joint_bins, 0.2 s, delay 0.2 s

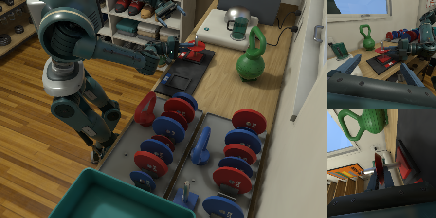R joints 60 -2 -107 71 -25 -83 23, 577 69 922, 100 0 -4, -4 0 -100, 14. L joints 43 58 -58 70 -15 62 -127, 534 269 973, 34 -94 -9, -89 -29 -35, 110. Torso joints 438. Base. Camera 214 -1071 1712, 13 68 -72, 98 -19 0

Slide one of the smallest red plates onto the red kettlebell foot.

128 127 128 127 128 129 128 0 128 128 128 128 128 128 128 255 128 128 128 128
